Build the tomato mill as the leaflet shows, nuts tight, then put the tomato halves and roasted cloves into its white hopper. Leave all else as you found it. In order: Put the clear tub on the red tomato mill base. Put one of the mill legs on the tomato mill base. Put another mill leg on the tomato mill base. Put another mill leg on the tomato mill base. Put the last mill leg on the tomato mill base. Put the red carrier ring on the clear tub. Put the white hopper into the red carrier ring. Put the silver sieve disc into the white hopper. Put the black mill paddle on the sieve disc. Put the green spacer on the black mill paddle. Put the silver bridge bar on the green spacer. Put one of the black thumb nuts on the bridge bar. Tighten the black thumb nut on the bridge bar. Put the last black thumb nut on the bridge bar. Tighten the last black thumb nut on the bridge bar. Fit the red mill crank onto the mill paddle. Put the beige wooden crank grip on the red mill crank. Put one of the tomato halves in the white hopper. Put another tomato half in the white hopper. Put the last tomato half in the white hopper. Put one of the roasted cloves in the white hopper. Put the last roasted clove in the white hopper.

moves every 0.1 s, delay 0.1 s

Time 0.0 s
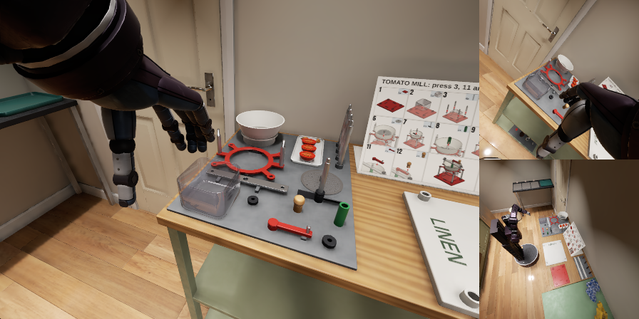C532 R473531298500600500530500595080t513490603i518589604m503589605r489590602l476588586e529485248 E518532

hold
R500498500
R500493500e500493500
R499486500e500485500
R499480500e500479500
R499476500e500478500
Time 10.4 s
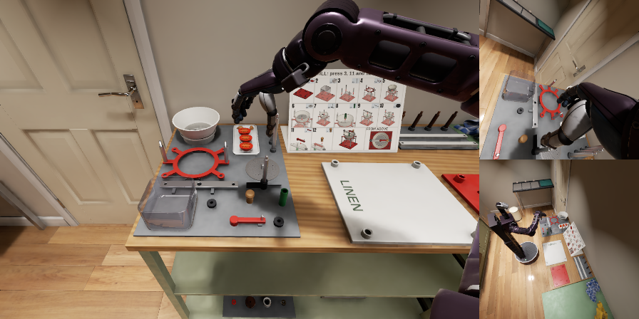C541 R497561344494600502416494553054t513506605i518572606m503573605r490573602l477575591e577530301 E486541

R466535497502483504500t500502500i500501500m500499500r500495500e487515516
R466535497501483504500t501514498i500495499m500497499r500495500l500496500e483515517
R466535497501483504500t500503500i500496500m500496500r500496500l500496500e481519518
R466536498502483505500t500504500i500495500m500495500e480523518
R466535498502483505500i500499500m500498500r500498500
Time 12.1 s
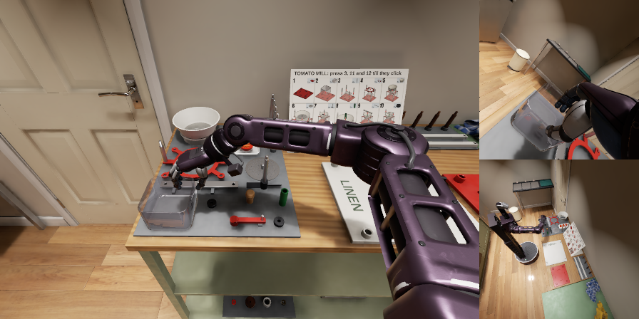C541 R462601342479598499402479494034t513516604i518562605m503563605r490563602l476565592e553557319 E486541

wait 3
R500510498
R501522498e499510500
R501531498e498514500
R500533499e498518499
R499528499e498516499
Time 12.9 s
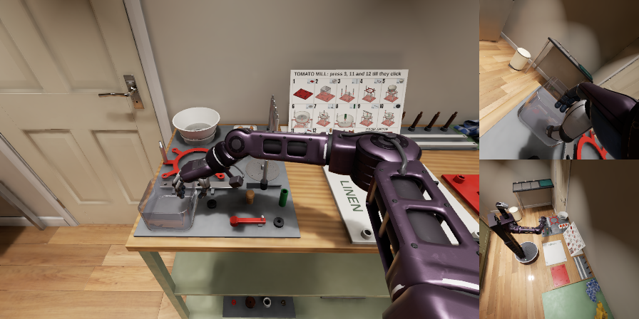C541 R463612342479598499402479494034t513516604i518562605m503563605r490563602l476565592e553563318 E486541

R499521499
R499511498
R500504499
R500501499
hold
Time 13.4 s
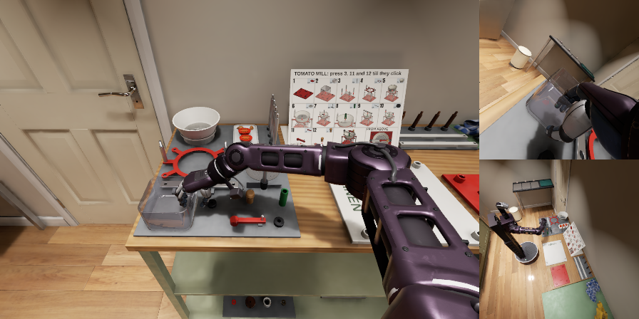C541 R463618342479598499402479494034t513516604i518562605m503563605r490563602l476565592e552566318 E486541

Rt500505500i500495500m500495500r500495500l500494500
hold
Ri500495500m500495500r500495500
Rt500504500i500495500m500495500r500495500l501495500
Rt500503500i500495500m500495500r500495500l501495500
Rt500503500i500495500m500495500r500495500l500495500
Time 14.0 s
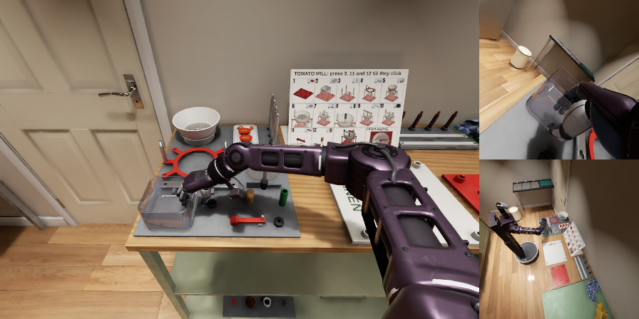C541 R463618342479598499402479494021t513522604i518556605m503556605r490556602l477558592e552566318 E486541

Rt500504500i500495500m500495500r500495500l500495500
Ri500495500m500495500r500495500l500495500
Rt500504500i500495500m500495500r500495500l500495500
Rt500504500i500495500m500495500r500494500l500495500
Rt500504500i500495500m500495500r500494500l500495500
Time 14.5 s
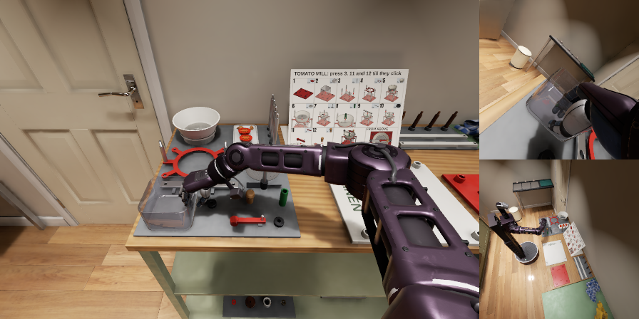C541 R463618342479598499402479494009t513527604i518549606m503549605r490549602l477550592e552566318 E486541

Rt500504500i500499500m500495500r500494500l500495500
Rt500504500m500495500l500496500
Rt500504500
Rm500499500
Rt501516493i499490496m500495497r500497498l500496500
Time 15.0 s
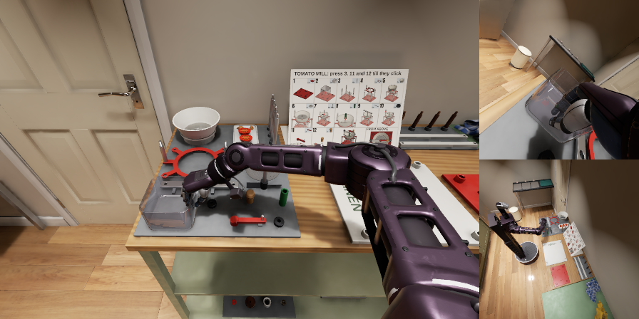C541 R463618342479598499402479494001t513531605i518547606m503543606r489543603l476544592e552566318 E486541

R499498499t504532482i499481491m501490494r501494497
R499490499t507541470i498476486m501486491r501492496l501496499
R500479500t506539471i499478487l502496499
R503468505500503500500t506538472i499477487m500486491
R506460511500507500500t505537473r502493497l503496498e509476499
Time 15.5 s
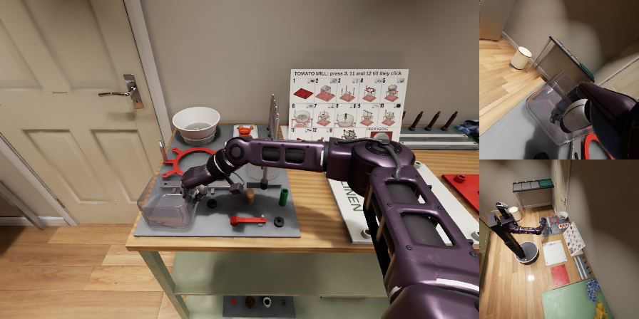C541 R463611343480598498402480495000t514535603i517545605m504543605r489541602l476542592e553562318 E486541

R510455516501510501500i498476486l503496498e511471499
R511453517501511500500i498474485m501488493r501497499l500499500e510471497
R512453518500511500500e509473496
R511456518500511500500e508475495
R509464515500509501500e505480496
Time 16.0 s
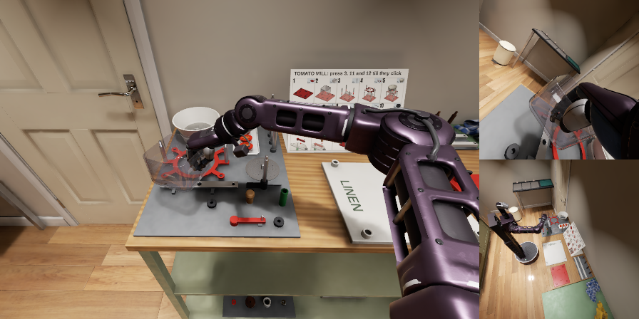C541 R469588353480598503403480514000t515535603i517545605m504541605r490539601l478539591e558547317 E486541

R506474510501507501500t503536474m501488492r501496498e504488497
R503486504e503494498
R500494501500501500500
R499498499500500500500
hold
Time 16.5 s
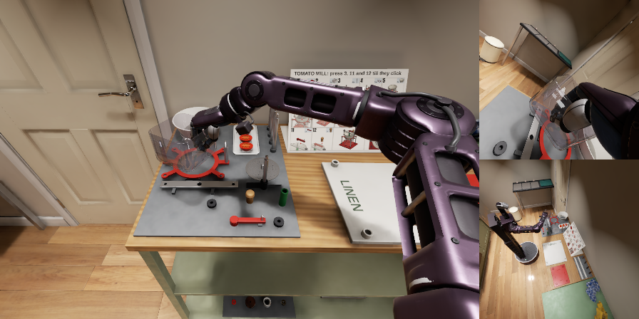C541 R471581356480598504404479520000t515535603i517545605m503541605r490538601l478539591e559544316 E486541

hold
Rt502536474i498474484r501497499 B500495494
B501487484
B503478473
B503470462
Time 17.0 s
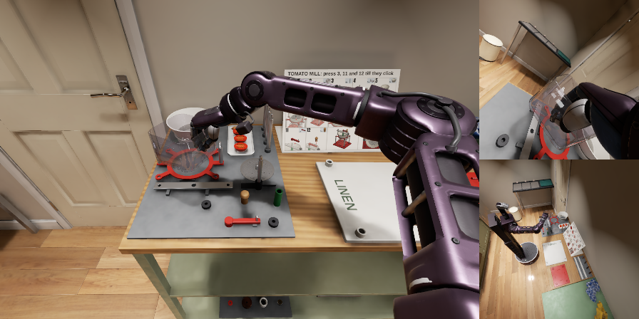C541 R472581356480598504404480520000t515535603i517545605m503541605r490538602l478539591e560544316 E486541

B503462452
Rt501536474 B504455443
B504448435
B504444430
R501499499 B503440425
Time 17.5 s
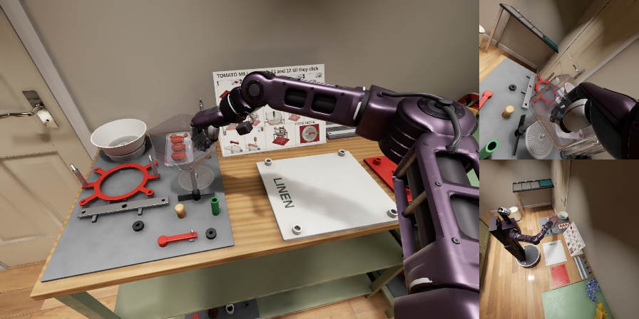C541 R472581356480598504404479520000t515535603i517545605m503541605r490538602l478539591e559544316 E486541

B503438422
B503437420
Rt500536475 B504438422
B504440424
B503443429
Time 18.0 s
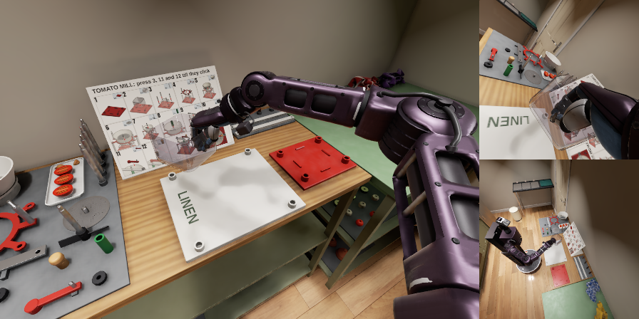C541 R471581356480598504404479520000t515535603i517545605m503541605r490538602l478539591e558544315 E486541

B503448434
B503454442
B503461450
B503469460
B503477471
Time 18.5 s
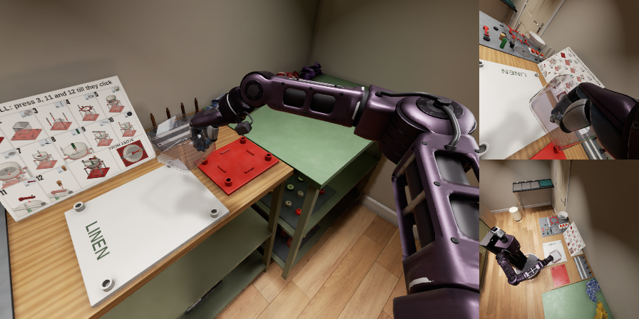C541 R471581356479598504404479520000t515535603i517545605m503541605r490538602l478538591e557543316 E486541

B502486483
hold
hold
R499500499t499536475i498473483 B500500500
R505508507501502500500
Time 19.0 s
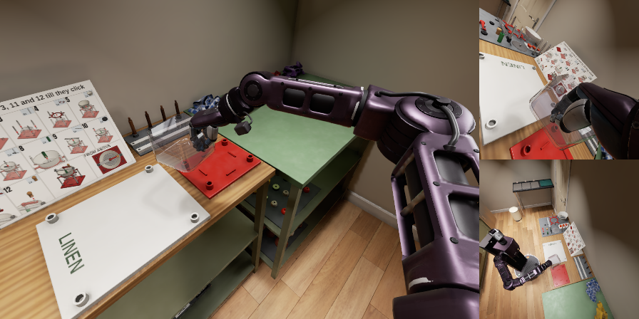C541 R471581356480598504404480520000t515535603i517545605m503541605r490538602l478539591e559544316 E486541

R511517517501505501500
R514525524502508501500
R514530528503509501500
R515532530503509501500
R516532530503509500500
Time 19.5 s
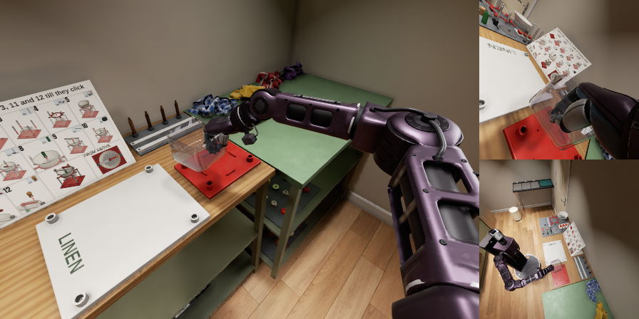C541 R477593367480597509407478531000t514535603i517545605m503541605r490538602l478539591e559550316 E486541

R516531529503509500500e496514502
R514528526503509501500e496515501
R509522518503506501500t499535476e496515501
R504517509502503500500
R501509503
